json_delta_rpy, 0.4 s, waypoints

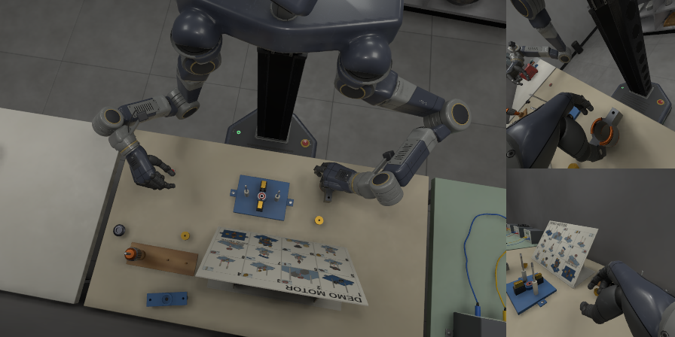R 399 -258 1012, 6 63 -78, 88 33 33, 15, tips 15 26 124, 15 68 125, 6 44 74, -10 40 66, -21 39 59. L 297 225 945, -1 0 -100, 40 92 0, 69, tips 15 -5 125, 24 -89 125, 6 -89 125, -10 -40 66, -21 -39 60. Base. Camera 603 33 2010, -27 -6 -96, -18 98 -1

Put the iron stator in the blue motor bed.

{"right": {"position": {"x": -0.2, "y": 0.8, "z": 0.1}, "rotation": {"roll": -0.1, "pitch": 0.1, "yaw": 0.2}, "thumb": {"thumb_x": 0.1, "thumb_y": -0.1, "thumb_z": 0.0}, "index": {"index_x": -0.3, "index_y": -0.5, "index_z": -0.1}, "middle": {"middle_x": -0.1, "middle_y": 0.1, "middle_z": 0.3}, "ring": {"ring_x": -0.1, "ring_y": 0.2, "ring_z": -0.4}, "little": {"little_x": 0.3, "little_y": 0.0, "little_z": 0.0}}, "left": {"position": {"x": 0.0, "y": 1.3, "z": -47.7}, "rotation": {"roll": 0.3, "pitch": -0.3, "yaw": -0.7}, "thumb": {"thumb_x": 0.1, "thumb_y": 0.3, "thumb_z": 0.0}, "index": {"index_x": 0.0, "index_y": -0.2, "index_z": 0.0}, "middle": {"middle_x": 0.2, "middle_y": 0.1, "middle_z": 0.1}, "ring": {"ring_x": 0.0, "ring_y": 0.0, "ring_z": 0.3}, "little": {"little_x": 0.2, "little_y": 0.0, "little_z": -0.8}}, "base": {"forward": 0.0, "left": -0.1, "turn_left": 0.0}}
